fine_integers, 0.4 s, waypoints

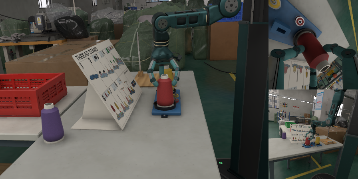R 387 -63 848, 23 46 -86, 39 77 52, 56, tips 0 -34 152, 33 19 152, -32 18 152. Base. Camera 941 764 1145, -43 -85 -30, -88 47 -6
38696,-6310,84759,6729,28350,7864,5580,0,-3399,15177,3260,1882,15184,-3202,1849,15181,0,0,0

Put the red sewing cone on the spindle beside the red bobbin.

38699,-6315,84645,6726,28319,7887,5844,0,-3603,15190,3374,1890,15189,-3334,1967,15205,-52,0,0
